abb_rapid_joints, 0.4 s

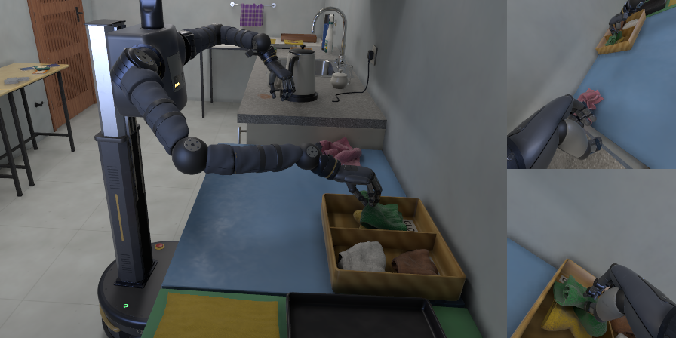R joints 51 40 -56 72 17 -32 50, 755 -296 100, 46 0 -89, 89 0 46, 3, tips 11 34 125, 22 51 126, 4 54 127, -12 52 120, -28 49 110. L joints 96 82 -94 128 80 -55 20, 448 271 222, 0 0 -100, -86 51 0, 29, tips 15 -25 124, 21 -69 126, 4 -69 125, -13 -70 121, -27 -72 110. Torso joints 689. Base. Camera 558 -1333 670, -11 89 -43, 99 14 2
T_ROB_R: MoveAbsJ [51.1,39.7,-56.3,71.9,16.8,-32.1,49.9], vmax, fine, tool0;
T_ROB_R: g_MoveTo 3.4;
T_ROB_R: Set_thumb [11.3,34.2,124.7];
T_ROB_R: Set_index [21.6,50.8,125.8];
T_ROB_R: Set_middle [4.3,54.3,126.9];
T_ROB_R: Set_ring [-12.4,52.4,120.2];
T_ROB_R: Set_little [-27.7,49.3,109.5];
T_ROB_L: MoveAbsJ [95.5,81.6,-94.2,128.2,79.6,-55.2,19.6], vmax, fine, tool0;
T_ROB_L: g_MoveTo 29.1;
T_ROB_L: Set_thumb [14.5,-24.8,124.2];
T_ROB_L: Set_index [20.9,-68.9,125.6];
T_ROB_L: Set_middle [3.7,-68.9,125.3];
T_ROB_L: Set_ring [-12.6,-69.5,121.4];
T_ROB_L: Set_little [-27.1,-71.7,109.5];
Set_torso [689.2];
Set_base [0.0,0.0,0.0];

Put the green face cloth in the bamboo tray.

T_ROB_R: MoveAbsJ [53.6,41.0,-62.3,70.5,26.5,-31.0,45.4], vmax, fine, tool0;
T_ROB_R: g_MoveTo 0.0;
T_ROB_R: Set_thumb [17.6,58.9,115.7];
T_ROB_R: Set_index [19.7,37.1,119.9];
T_ROB_R: Set_middle [4.4,45.4,122.7];
T_ROB_R: Set_ring [-12.4,52.2,120.1];
T_ROB_R: Set_little [-27.8,49.2,109.5];
T_ROB_L: MoveAbsJ [95.6,81.6,-94.2,128.2,79.7,-55.2,19.7], vmax, fine, tool0;
T_ROB_L: g_MoveTo 29.0;
T_ROB_L: Set_thumb [14.6,-24.6,124.2];
T_ROB_L: Set_index [20.9,-69.0,125.6];
T_ROB_L: Set_middle [3.8,-69.0,125.3];
T_ROB_L: Set_ring [-12.6,-69.6,121.3];
T_ROB_L: Set_little [-27.1,-71.9,109.5];
Set_base [-0.2,0.0,0.0];
